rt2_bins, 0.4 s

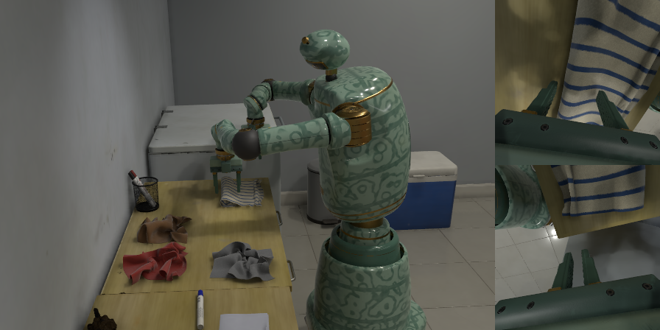R 377 -220 835, 0 -1 -100, 100 -1 0, 16. L 493 -22 781, -2 0 -100, -100 2 2, 66. Base. Camera 491 1752 1482, -4 -94 -33, -100 5 -3

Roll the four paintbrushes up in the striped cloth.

0 128 128 128 128 128 128 219 127 129 120 128 128 128 101 128 128 128
